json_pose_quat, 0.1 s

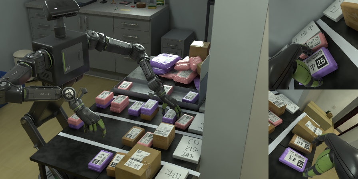R 470 -270 184, 7 2 -100, 99 14 7, 85, tips 15 -3 125, 24 97 126, 6 97 126, -10 40 66, -21 39 60. L 585 290 25, 7 2 -100, -99 -14 -7, 71, tips 15 -3 124, 24 -89 125, 7 -89 125, -10 -42 56, -22 -41 51. Base. Camera 1378 -1248 1073, -51 74 -45, 83 56 -2
{"right": {"position": [0.470, -0.270, 0.184], "rotation": [0.022, 0.654, 0.756, 0.029], "gripper": 0.085, "thumb": [0.015, -0.003, 0.125], "index": [0.024, 0.097, 0.126], "middle": [0.006, 0.097, 0.126], "ring": [-0.010, 0.040, 0.066], "little": [-0.021, 0.039, 0.060]}, "left": {"position": [0.585, 0.290, 0.025], "rotation": [0.031, -0.756, 0.654, -0.019], "gripper": 0.071, "thumb": [0.015, -0.003, 0.124], "index": [0.024, -0.089, 0.125], "middle": [0.007, -0.089, 0.125], "ring": [-0.010, -0.042, 0.056], "little": [-0.022, -0.041, 0.051]}, "base": [0.000, 0.000, 0.000]}

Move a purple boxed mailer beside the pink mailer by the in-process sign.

{"right": {"position": [0.469, -0.270, 0.184], "rotation": [0.022, 0.654, 0.755, 0.029], "thumb": [0.015, -0.004, 0.125], "ring": [-0.010, 0.040, 0.065], "little": [-0.021, 0.039, 0.059]}, "left": {"position": [0.577, 0.288, 0.062], "rotation": [0.031, -0.756, 0.654, -0.020], "gripper": 0.089, "thumb": [0.015, 0.004, 0.124], "index": [0.024, -0.096, 0.125], "middle": [0.007, -0.100, 0.125], "ring": [-0.010, -0.041, 0.062], "little": [-0.021, -0.040, 0.056]}}
